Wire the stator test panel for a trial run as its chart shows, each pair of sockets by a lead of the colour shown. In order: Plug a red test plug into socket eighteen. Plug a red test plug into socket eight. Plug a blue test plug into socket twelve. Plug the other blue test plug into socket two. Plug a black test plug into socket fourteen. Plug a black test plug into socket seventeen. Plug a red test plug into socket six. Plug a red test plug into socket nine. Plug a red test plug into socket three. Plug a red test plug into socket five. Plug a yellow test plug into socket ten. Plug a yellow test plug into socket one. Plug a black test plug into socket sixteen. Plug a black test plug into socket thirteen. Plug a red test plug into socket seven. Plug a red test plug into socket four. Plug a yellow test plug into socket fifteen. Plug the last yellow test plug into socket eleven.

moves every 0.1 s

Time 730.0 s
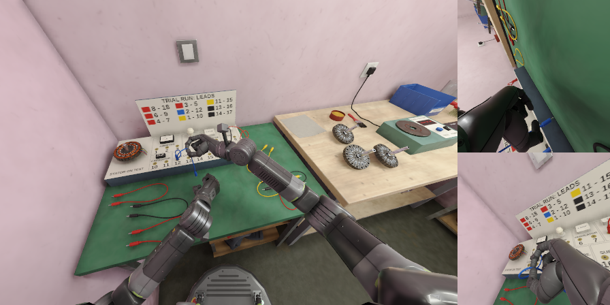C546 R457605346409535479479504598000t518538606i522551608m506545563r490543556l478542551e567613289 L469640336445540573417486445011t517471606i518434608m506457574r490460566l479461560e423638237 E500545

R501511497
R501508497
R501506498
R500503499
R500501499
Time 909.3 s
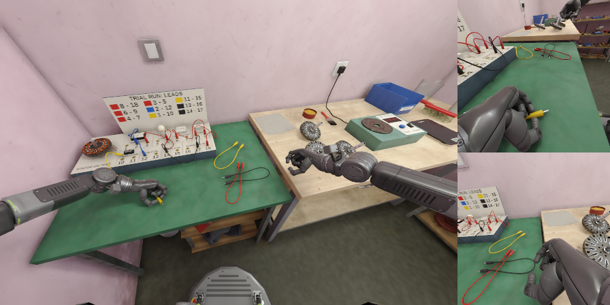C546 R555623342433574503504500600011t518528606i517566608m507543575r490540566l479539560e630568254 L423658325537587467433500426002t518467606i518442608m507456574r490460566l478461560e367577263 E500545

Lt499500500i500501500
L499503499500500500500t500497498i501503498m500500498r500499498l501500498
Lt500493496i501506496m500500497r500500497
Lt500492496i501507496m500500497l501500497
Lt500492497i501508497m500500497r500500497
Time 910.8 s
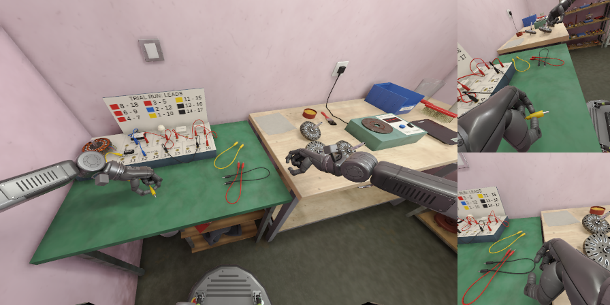C546 R555623342433574503504500600011t518528606i517566608m507543575r490540566l479539560e630568254 L423636326520595477424500435001t518466606i519444607m507455563r490459557l479459552e363567256 E500545

L501443499516513512500t501493496l500499499
L501444499516513511500t501492496i502507496r500499499
L501444500517513511500t501494497i501506497m500500499
L501444500517513510500t501495498i501505498
L501444500518513509500t500497499i500503499
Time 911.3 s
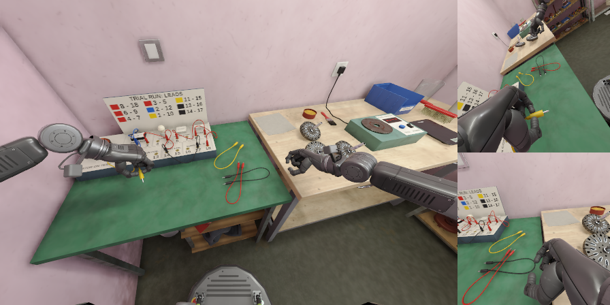C546 R555623342433574503504500600011t518528606i517566608m507543575r490540566l479539560e630568254 L422609327498600504411500454001t518465606i519444607m507455563r490457556l478458551e361560250 E500545

L501444500518513508500
L501444499518513508500i500503498m500500501r500500501l500500501
L501445500518513507500
L501445500519513506500
L502445501520513505500
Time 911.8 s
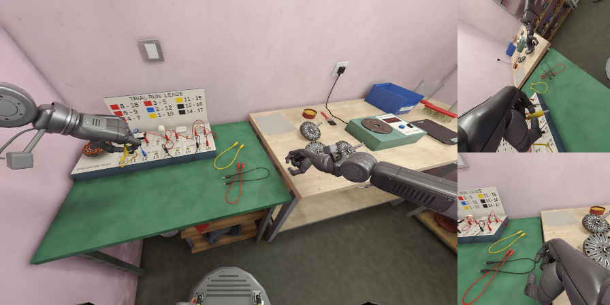C546 R555623342433574503504500600011t518528606i517566608m507543575r490540566l479539560e630568255 L422581328490592537403500475001t518466606i519443608m507455563r490457557l478458551e360556247 E500545

L502444501520513504500
L503444502520513503500
L503445503520513502500
L504450505520513501500i501504498e501494500
L505459506519512500500t500495498i501505497e500495499
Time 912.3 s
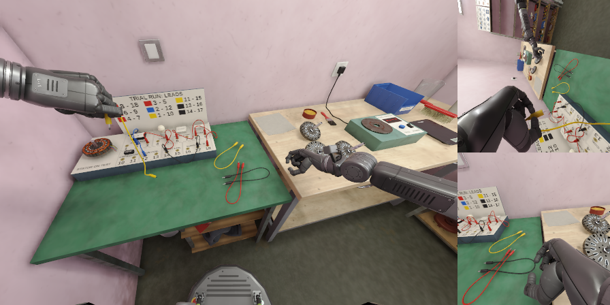C546 R555623342433574503504500600011t518528606i517566608m507543575r490540566l479539560e630568255 L424553330498574568400500497001t518465606i519444608m507455563r490457557l478458552e360553247 E500545

L506472507518511500500t500494497i501506497r499500499e500497498
L506483507514509499500t501493497i501507496
L503492505509505499500t501492496m500500499l500500499
Li502508495
Lt500495498i501505497r500499499
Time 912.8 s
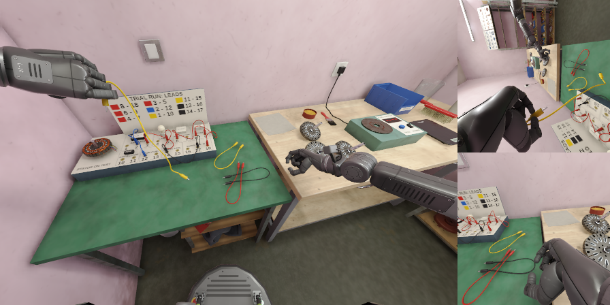C546 R555623342433574503504500600011t518528606i517566608m507543575r490540566l479539560e630568254 L426545333508559581400500509001t518465606i519444608m507455563r489458556l478458551e360553246 E500545

Lt500498499i500503498r500499500
Lm500500501
Ll501500501
Lt500496498i501505498
L501500500
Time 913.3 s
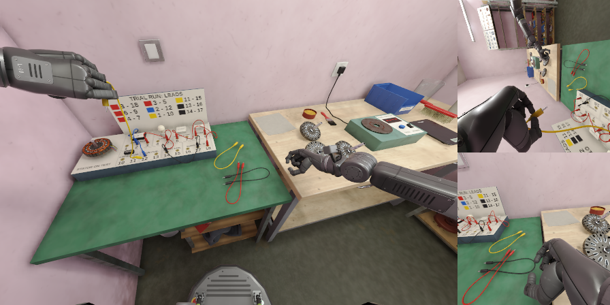C546 R555623342433574503504500600011t518528606i517566608m507543575r490540566l479539560e630568255 L426545333508559581400501509001t518465606i519444608m507455563r490457556l478458551e360553246 E500545

hold
hold
L500500500
hold
hold
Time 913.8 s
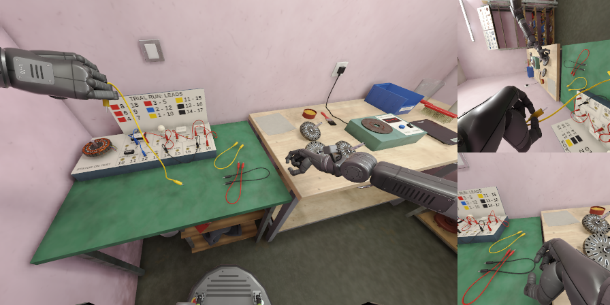C546 R555623342433574503504500600011t518528606i517566608m507543575r490540566l479539560e630568255 L427545333508559581400500509001t518466606i519444608m507455563r490457556l478458551e360553246 E500545

hold
hold
hold
hold
hold
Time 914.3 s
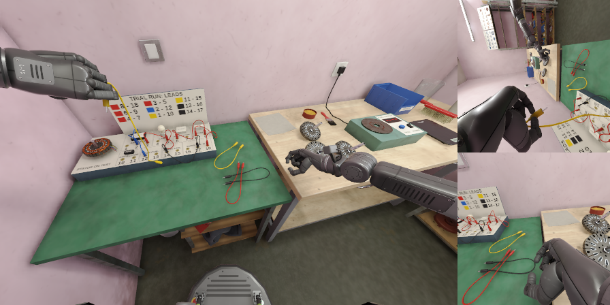C546 R555623342433574503504500600011t518528606i517566608m507543575r490540566l479539560e630568255 L426545333508559581400501509001t518466606i519444608m507455563r490457556l478458551e360553246 E500545

hold
hold
hold
hold
hold
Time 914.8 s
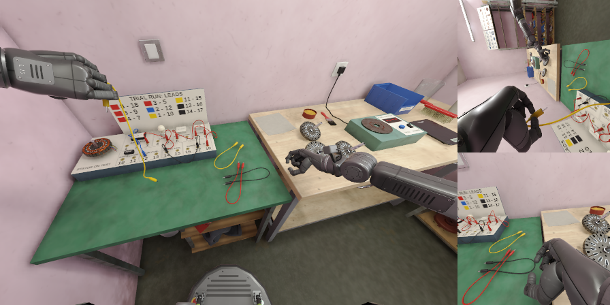C546 R555623342433574503504500600011t518528606i517566608m507543575r490540566l479539560e630568255 L426545333508559581400501509001t518466606i519444608m507455563r490457556l478458551e360553246 E500545

hold
hold
hold
hold
hold
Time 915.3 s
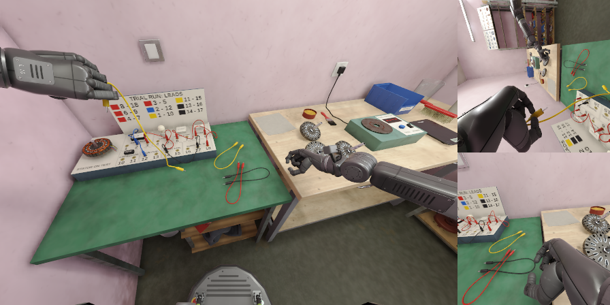C546 R555623342433574503504500600011t518528606i517566608m507543575r490540566l479539560e630568255 L426545333508559581400501509001t518466606i519444608m507455563r490457556l478458551e360553246 E500545

hold
hold
hold
hold
hold
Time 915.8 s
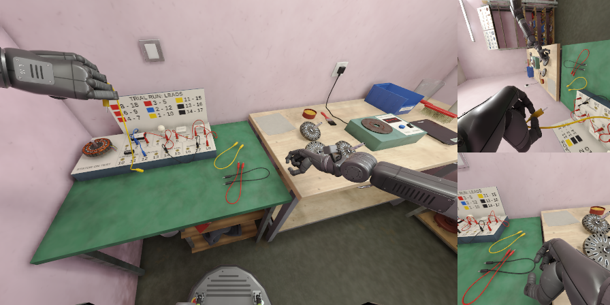C546 R555623342433574503504500600011t518528606i517566608m507543575r490540566l479539560e630568255 L426545333508559581400501509001t518466606i519444608m507455563r490457556l478458551e360553246 E500545

hold
hold
hold
hold
hold
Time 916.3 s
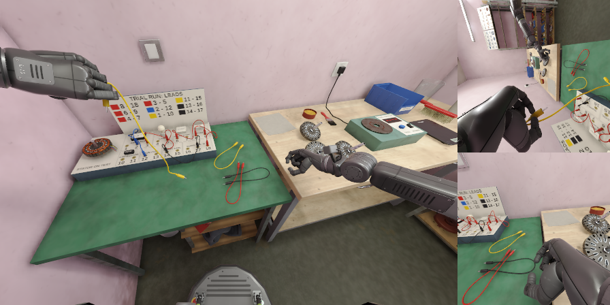C546 R555623342433574503504500600011t518528606i517566608m507543575r490540566l479539560e630568255 L426545333508559581400501509001t518466606i519444608m507455563r490457556l478458551e360553246 E500545

hold
Lt501496499r500501500
hold
hold
hold
